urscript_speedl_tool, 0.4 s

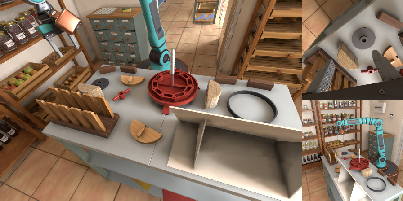R -413 296 620, 13 99 -11, 65 0 76, 72. Camera 508, -8 74 67, 99 10 0

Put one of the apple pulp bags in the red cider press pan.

speedl(in_tool([-0.105, -0.105, 0.207, -0.13, -0.15, -0.61]), a=5)
rq_move(88)
